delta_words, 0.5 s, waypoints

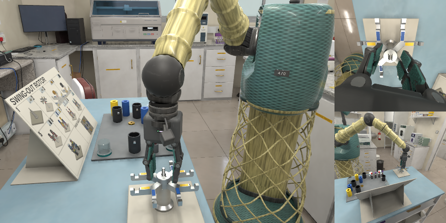R -7 353 509, 1 100 1, -99 0 17, 48. Camera 475, 0 37 93, 100 -1 0

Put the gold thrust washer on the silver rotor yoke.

R left 17 up 53 away 60 cw 7 close 6
